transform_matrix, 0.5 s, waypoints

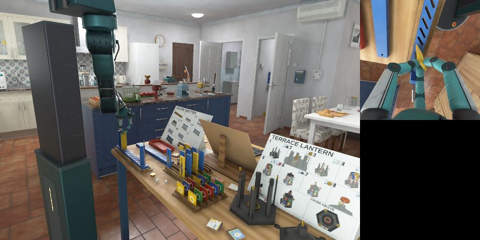R 389 320 155, -8 -4 -100, -88 48 5, 8, tips 0 -10 152, 15 9 153, -8 5 151. Base. Camera -419 -825 589, 75 62 -25, 64 -77 2
matrix: -0.477 -0.876 -0.077 0.389 -0.876 0.481 -0.038 0.320 0.070 0.049 -0.996 0.155; gripper: 0.008; thumb: 0.000 -0.010 0.152; index: 0.015 0.009 0.153; middle: -0.008 0.005 0.151
base: 0.000 0.000 0.000

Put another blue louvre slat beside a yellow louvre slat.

matrix: -0.525 -0.851 -0.010 0.393 -0.851 0.525 -0.005 0.280 0.010 0.005 -1.000 0.212; gripper: 0.027; thumb: 0.000 -0.021 0.153; index: 0.020 0.012 0.153; middle: -0.018 0.011 0.153
